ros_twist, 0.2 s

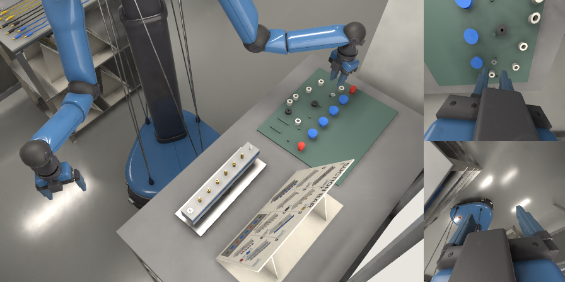R 444 -377 135, 0 0 -100, 0 -100 0, 94. L 261 641 104, 0 -1 -100, -95 -30 0, 27. Base. Camera 1078 -38 1207, -53 12 -84, 27 96 -4

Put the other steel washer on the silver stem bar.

right_twist: {linear: {x: 0.000, y: 0.000, z: 0.000}, angular: {x: 0.00, y: 0.00, z: 0.00}}
right_gripper: {position: 0.094}
left_twist: {linear: {x: -0.012, y: 0.026, z: -0.128}, angular: {x: -0.02, y: -0.01, z: -0.02}}
left_gripper: {position: 0.027}
cmd_vel: {linear: {x: 0.000, y: 0.000}, angular: {z: 0.00}}
